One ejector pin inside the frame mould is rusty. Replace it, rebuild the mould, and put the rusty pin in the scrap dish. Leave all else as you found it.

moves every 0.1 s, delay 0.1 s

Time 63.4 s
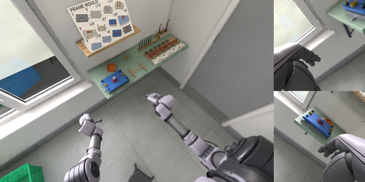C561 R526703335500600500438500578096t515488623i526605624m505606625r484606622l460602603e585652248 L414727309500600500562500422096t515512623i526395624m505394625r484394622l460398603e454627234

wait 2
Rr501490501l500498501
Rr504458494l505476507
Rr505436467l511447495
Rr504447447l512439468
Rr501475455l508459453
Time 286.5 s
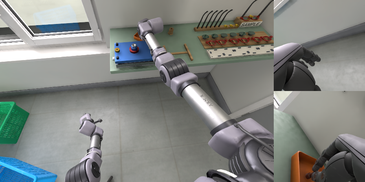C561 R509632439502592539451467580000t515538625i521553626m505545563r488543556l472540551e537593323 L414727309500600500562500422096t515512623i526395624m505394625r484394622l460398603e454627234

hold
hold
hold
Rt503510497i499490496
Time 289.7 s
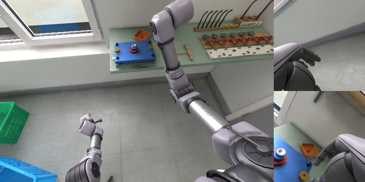C561 R523596383496598517480483596014t515526625i522567626m505544574r489540566l473538560e553620313 L414727309500600500562500422096t515512623i526395624m505394625r484394622l460398603e454627234

hold
hold
hold
hold
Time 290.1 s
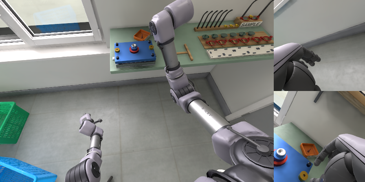C561 R523596383496598517480483596014t515526625i522567626m505544574r489540566l473538560e553620313 L414727309500600500562500422096t515512623i526395624m505394625r484394622l460398603e454627234

done
